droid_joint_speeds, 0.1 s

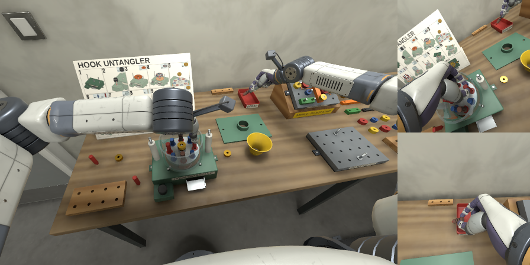R joints 95 59 -106 77 87 -31 56, 711 -371 105, 21 48 -85, 92 -40 0, 1, tips 15 35 124, 17 57 126, 6 45 63, -10 43 56, -22 41 51. L joints 86 17 -82 122 53 -97 102, 440 -58 147, -2 -17 -99, -100 1 2, 2, tips 15 -34 124, 16 -57 125, 7 -45 62, -10 -42 56, -22 -42 51. Torso joints 665. Base. Head -10 49. Camera 127 -14 524, 65 -12 -75, -18 -98 0

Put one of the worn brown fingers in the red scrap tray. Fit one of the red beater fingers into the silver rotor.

[-0.21, -0.01, 0.06, -0.20, 0.28, 0.18, -0.29, 1.00, 0.000, 0.000, 0.000, 0.000, 0.000, 0.000, 0.000, 0.000, 0.000, 0.000, 0.000, 0.000, 0.000, 0.000, 0.000, 0.01, 0.00, 0.01, 0.00, 0.01, -0.01, 0.00, 1.00, 0.000, 0.000, 0.000, 0.000, 0.000, 0.000, 0.000, 0.000, 0.000, 0.000, 0.000, 0.000, 0.000, 0.000, 0.000, -0.006, 0.000, 0.000, 0.00, 0.00, 0.00]
